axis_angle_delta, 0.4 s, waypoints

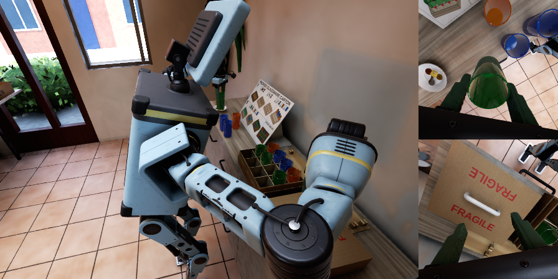R 421 -358 212, 0 1 -100, -67 74 1, 70. L 357 490 206, 0 0 -100, -74 -68 0, 55. Base. Camera 24 -684 689, 17 81 -56, 97 -23 -3

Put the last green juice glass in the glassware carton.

right position: 0.0 0.0 0.0
left position: 2.0 -16.0 1.3; rotation: 0.11 0.95 -0.31 0.2; gripper: 4.7
base: 0.0 0.0 0.0
